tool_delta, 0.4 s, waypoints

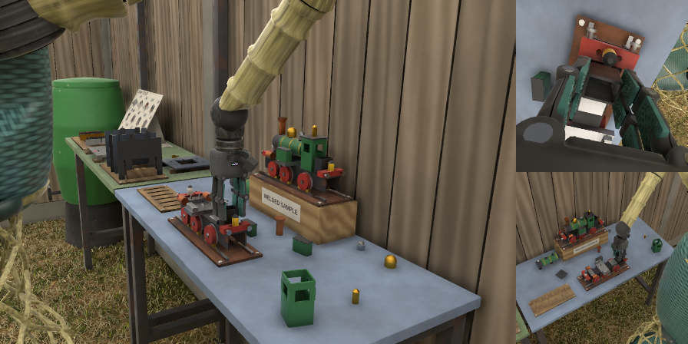R -63 369 1035, 0 100 0, -86 0 -52, 39. Base. Camera 484, 0 26 97, 100 -2 0

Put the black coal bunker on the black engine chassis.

R500500505500500500490 B500500500
